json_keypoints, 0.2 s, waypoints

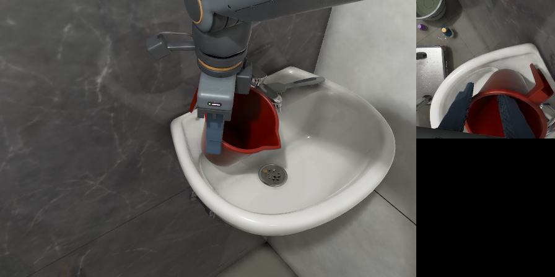R 555 195 1038, 11 -2 -99, 98 -16 12, 42. Camera 72 251 1543, 68 -6 -73, -5 -100 4
{"arm": {"points": [541.7, 197.7, 1157.1, 524.9, 200.1, 1034.3, 585.7, 190.2, 1041.5]}}

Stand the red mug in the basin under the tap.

{"arm": {"points": [541.5, 197.6, 1157.1, 541.6, 197.4, 1036.3, 569.2, 192.9, 1039.6]}}
